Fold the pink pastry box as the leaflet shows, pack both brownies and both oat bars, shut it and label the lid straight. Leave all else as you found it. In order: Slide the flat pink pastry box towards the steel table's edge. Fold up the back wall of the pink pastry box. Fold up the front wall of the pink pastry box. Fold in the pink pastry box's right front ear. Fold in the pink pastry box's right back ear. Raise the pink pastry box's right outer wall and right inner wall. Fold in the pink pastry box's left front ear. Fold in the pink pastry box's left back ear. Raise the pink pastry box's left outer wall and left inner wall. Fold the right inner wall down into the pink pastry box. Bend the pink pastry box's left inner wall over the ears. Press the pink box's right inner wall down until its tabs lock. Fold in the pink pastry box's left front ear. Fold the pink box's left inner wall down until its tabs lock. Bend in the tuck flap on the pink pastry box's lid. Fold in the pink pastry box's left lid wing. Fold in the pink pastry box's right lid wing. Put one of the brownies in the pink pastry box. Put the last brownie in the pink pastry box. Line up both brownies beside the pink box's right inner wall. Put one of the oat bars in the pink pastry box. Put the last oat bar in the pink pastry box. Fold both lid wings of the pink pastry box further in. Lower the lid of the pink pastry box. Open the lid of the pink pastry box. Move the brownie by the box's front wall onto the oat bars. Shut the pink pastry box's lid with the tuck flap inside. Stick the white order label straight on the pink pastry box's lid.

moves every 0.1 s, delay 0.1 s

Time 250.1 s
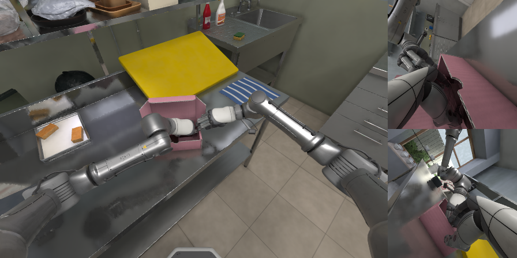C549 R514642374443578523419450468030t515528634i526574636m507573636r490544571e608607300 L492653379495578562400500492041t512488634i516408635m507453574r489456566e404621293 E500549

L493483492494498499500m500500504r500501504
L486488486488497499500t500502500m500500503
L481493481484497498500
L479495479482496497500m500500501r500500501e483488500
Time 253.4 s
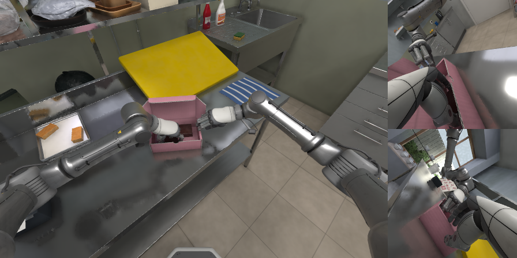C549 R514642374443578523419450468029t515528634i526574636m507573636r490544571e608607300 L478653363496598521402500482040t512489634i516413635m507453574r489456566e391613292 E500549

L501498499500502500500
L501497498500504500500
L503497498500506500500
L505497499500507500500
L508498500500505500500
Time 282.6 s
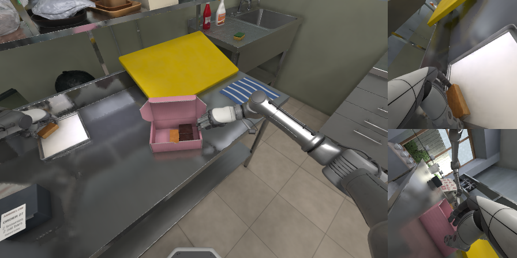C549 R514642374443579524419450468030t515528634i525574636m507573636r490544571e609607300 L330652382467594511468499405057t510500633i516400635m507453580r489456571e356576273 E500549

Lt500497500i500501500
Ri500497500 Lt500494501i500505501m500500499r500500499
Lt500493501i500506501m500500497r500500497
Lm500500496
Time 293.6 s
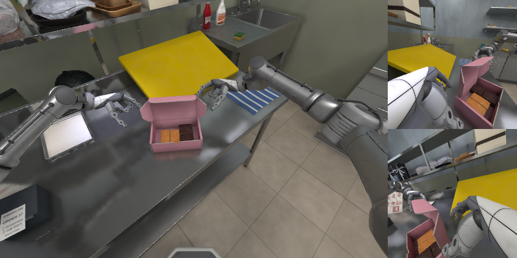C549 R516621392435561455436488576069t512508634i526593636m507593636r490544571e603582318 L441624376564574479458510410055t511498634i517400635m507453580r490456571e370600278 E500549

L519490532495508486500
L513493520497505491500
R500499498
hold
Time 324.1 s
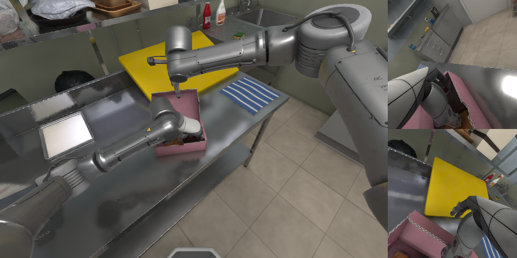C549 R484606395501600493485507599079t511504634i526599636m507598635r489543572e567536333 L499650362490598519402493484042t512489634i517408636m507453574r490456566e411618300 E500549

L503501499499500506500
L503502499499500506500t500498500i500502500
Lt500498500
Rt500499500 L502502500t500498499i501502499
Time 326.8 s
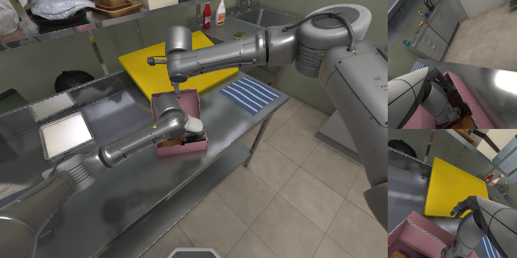C549 R484606395501600493485507599079t511503634i526599636m507598635r489543572e567536333 L499648362482597518403485483023t514475633i516419635m507453574r490456566e414616304 E500549

R500498497501500500500t500501501 L500498499t500499500
R500498497 Lt500498500i500504499
Lt500498500i500504499
Rt500501500 Lt500498500
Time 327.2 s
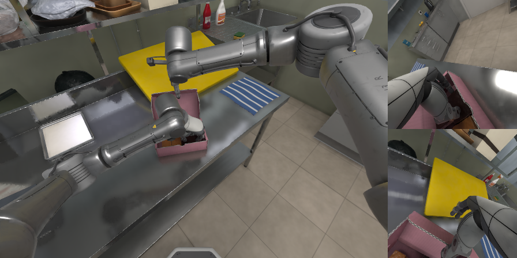C549 R484606395501600493485507599079t511503634i526599636m507598635r489543572e567536333 L499648362482597518403485483020t515474633i516421635m507453574r490456566e414616304 E500549

hold
Lt500499500i501503500
Rt500500499 Lt500499500
Li500503500
R500498498 Lt500499500i500503500
Lt500498500i500503500
Lt500498500i500504500
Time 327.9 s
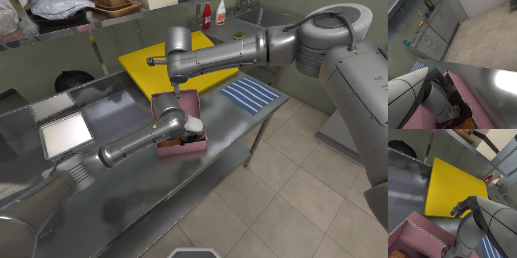C549 R484606395501600493485507599079t511503633i526599636m507598635r489543572e567536333 L499648362482597518403485483017t515471633i517423635m507453574r490456566e414616304 E500549

Lt500498500
Lt500498500i500504499
Lt499499500
L498499499501500498500t499506501i500497500m500500502r500500502
L497498498501500496500t497515500i500489500r500501504
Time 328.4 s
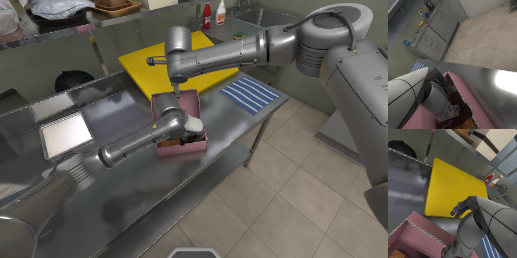C549 R484606395501600493485507599079t511503633i526599636m507598635r489543572e567536333 L499648362482597518403485483017t515471634i516423635m507453574r490456566e413616303 E500549

L496498498501499495500t497518500i500486500m500500506r500501505
L496498498501499495500i500489500
L497498498501499496500i500495500
L497498498501499496500
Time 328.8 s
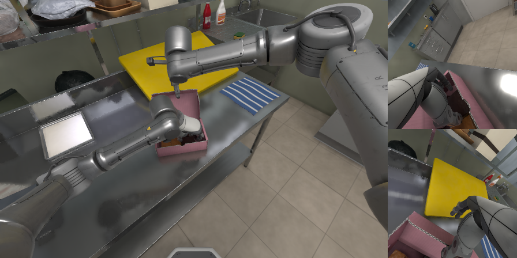C549 R484606395501600493485507599079t511503633i526599636m507598635r489543572e568536333 L498648361489597519402492482041t512488634i516409635m507453580r490457571e411618300 E500549

L497498498501499496500t500501500
L497498498501500496500
L497498497501500496500
Rt500500501 L497500498501499496500
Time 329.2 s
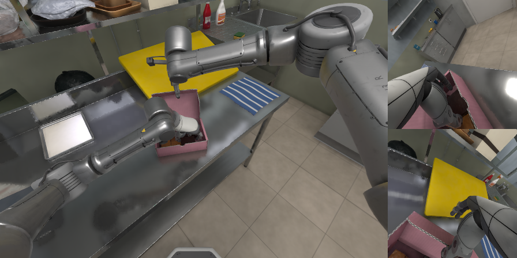C549 R484606395501600493485507599079t511503633i526599636m507598635r489543572e567536333 L497647361493598520402497481042t512490634i516409635m507453580r490457571e409619298 E500549

L499503499
L501505499
L504504499
L506502500
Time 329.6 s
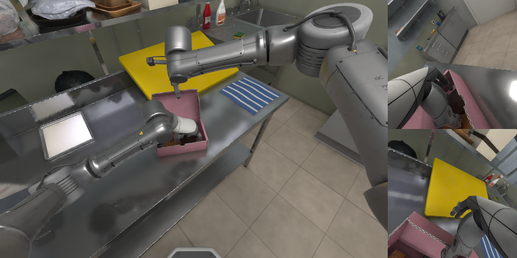C549 R484606395501600493485507599080t511503634i526599636m507598635r489543572e567536333 L497649361496598521402500480042t512490634i516409635m507453580r490457571e408620296 E500549

Rt500501500 L507500500
L506500500
L506501500
L505503500
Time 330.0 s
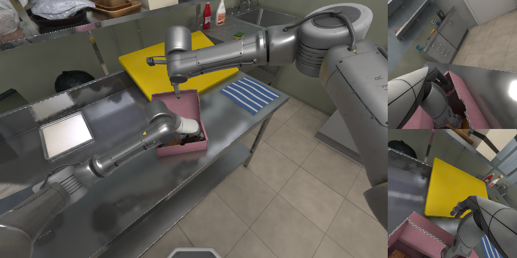C549 R484606395501600493485507599079t511503634i526599636m507598635r489543572e567536333 L499649361496598521402500480044t512492634i516409635m507453580r490457571e410621297 E500549

Rt500501499 L504505500t500497500
L503506500
L503508499t501494500
Rt500499500 L502509499
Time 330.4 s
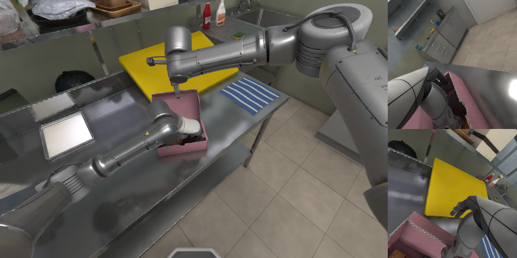C549 R484606395501600493485507599078t511504633i526599636m507598635r489543572e567536334 L500650362495598521402499480047t511494633i516409635m507453580r490457571e411621297 E500549

Lt501492501
Lt501491501
Lt502490501
Lt502489501
L501507499t502488501
hold
R501500500 Lt502487500
Lt502487500
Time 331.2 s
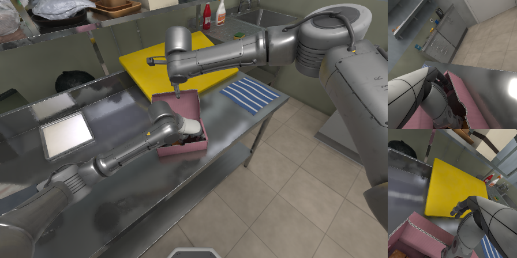C549 R484606395501600493485507599080t511502633i526599636m507598635r489543572e567536334 L500650362494598521402498480045t512493634i516409635m507453580r490457571e411621298 E500549

Lt502486500
Lt502486500
R502499500t500501501 Lt502486500
Lt502488500i500497500
L500501499t501492501i500494500
R501500500t500502500 L497493498t501494501i500493500
L496491497496498497500t500497501i500495500
L497493495491496496500t500501500
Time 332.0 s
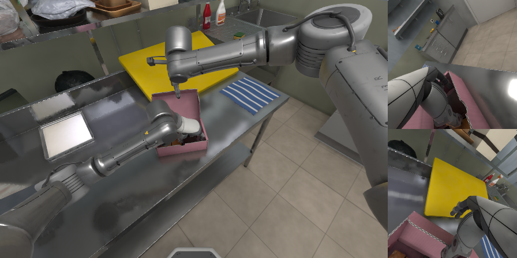C549 R484606395501600493485507599079t511503634i526599636m507598635r489543572e567536333 L499649361495598520402499480043t512487635i516402635m507453580r490457571e410620297 E500549

L498496494488494496500t499508500
L499498494487493496500t499509499
L499500495486493497500
Rt500499500 L499501495486494497500
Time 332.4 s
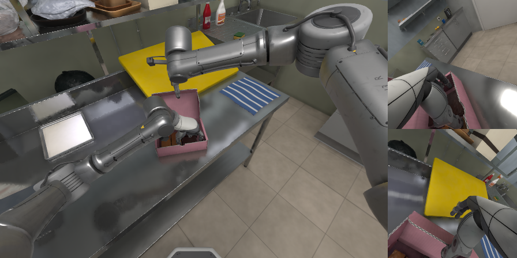C549 R484606395501600493485507599078t511504634i526599636m507598635r489543572e567536333 L498648359499600503404500471052t511495634i516401635m507453580r490457571e410620298 E500549

L499500496490496498500
L500499498496498499500
hold
hold
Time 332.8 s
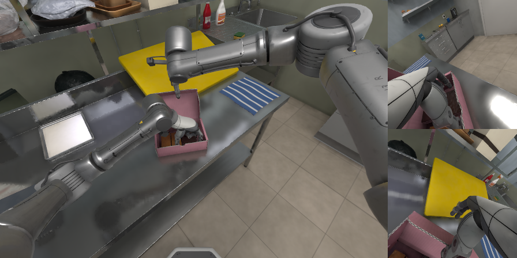C549 R484606395501600493485507599079t511503634i526599636m507598635r489543572e567536333 L498648357502600492406499467053t511497634i516401635m507453580r490457571e410620298 E500549

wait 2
L500504499
L500508499
L500510499
L501508499
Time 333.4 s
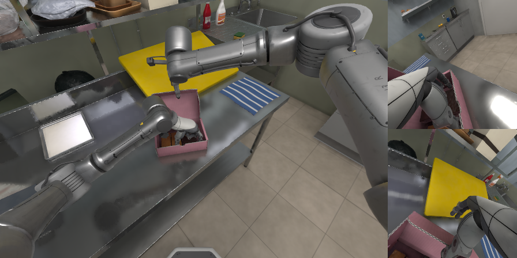C549 R484606395501600493485507599079t511503634i526599636m507598635r489543572e568536333 L498651357502600492406499467053t511497634i516401635m507453580r490457571e411620297 E500549

L501505501502502500500
L501501504503505500500
L500499506504506501500
L500499506504506501500
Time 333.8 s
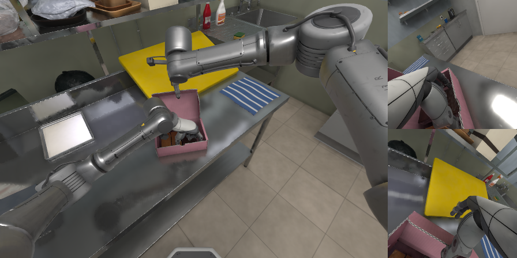C549 R484606395501600493485507599079t511503634i526599636m507598635r489543572e567536333 L498652359501600494404499471054t511497634i516401635m507453580r490457571e411620298 E500549

L501499505504506500500
L501499504504505500500
Rt500501500 L500499502503503500500
L500499501
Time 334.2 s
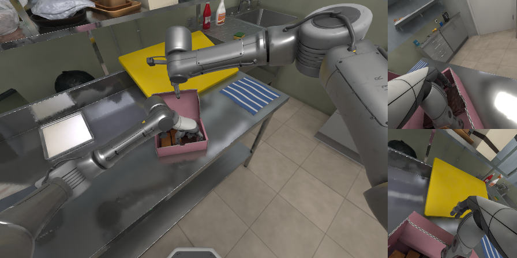C549 R484606395501600493485507599079t511503634i526599636m507598635r489543572e567536333 L498652361500600500402500479054t511497634i516401635m507453580r490457571e411618299 E500549

hold
L501499499
hold
hold
Rt500501499
R501499498
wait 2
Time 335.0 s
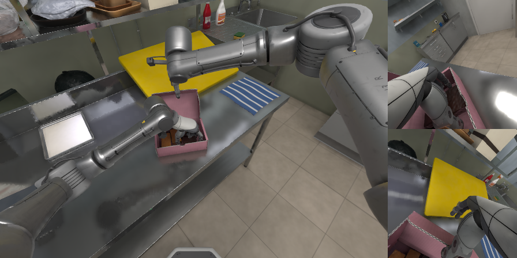C549 R484606395501600493485507599078t511504633i526599636m507598635r489543572e568536333 L498652362501600500402501479054t511497634i516401635m507453580r490457571e411618299 E500549

Rt500499501
hold
Lt501496500i500503500
L501500499501501501500t501495500i500505500
Rt500501500 L502500499502501501500t501495500i500505500
L503500498503501501500t501495500i500505500
Lt501495500i500505500
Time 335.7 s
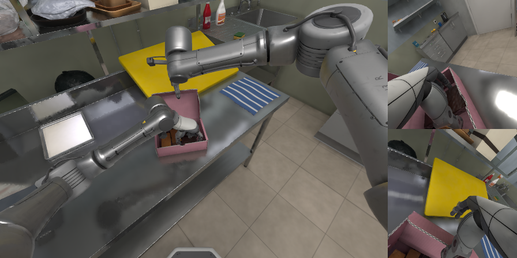C549 R484606395501600493485507599080t511502634i526599636m507598635r489543572e568536333 L498652362500600502402500479047t512492634i516406635m507453580r490457571e411618300 E500549

Rt500501500 L501499499501501500500t501495500i500505500
Lt501496500i500505500
R500499499 Lt500501500i500505500
Lt500498500i500504500m500500499r500500499
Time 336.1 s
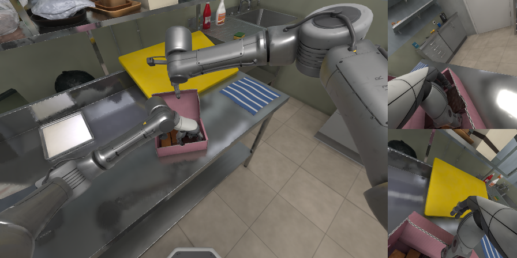C549 R484606395501600493485507599079t511503634i526599636m507598635r489543572e568536333 L498653362500600503402500481040t512488634i516411635m507453580r490457571e411619299 E500549

Lt500496500m500500497r500500497
Lt500495500m500500496
Lt500495500r500500497
Lt500495500m500500497r500499497
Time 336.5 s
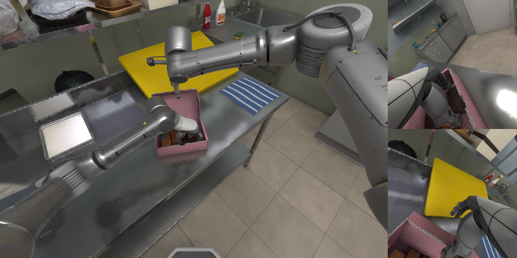C549 R484606395501600493485507599079t511503634i526599636m507598635r489543572e567536333 L498653362500600503402500481039t512488634i516412636m507453576r490456568e411619299 E500549

Lt500496500i500503500
Lt500496500
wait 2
L500494499
L500488499
